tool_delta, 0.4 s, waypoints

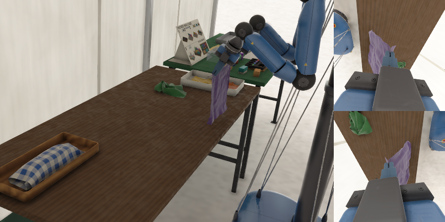R 363 529 1927, -40 90 19, 81 44 -38, 2. L 258 528 1702, -40 90 18, -82 -44 38, 2. Base. Camera 1632, 3 40 92, 100 -7 0

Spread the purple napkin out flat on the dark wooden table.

R498501499500500500503 L502499500500500500498 B500500500
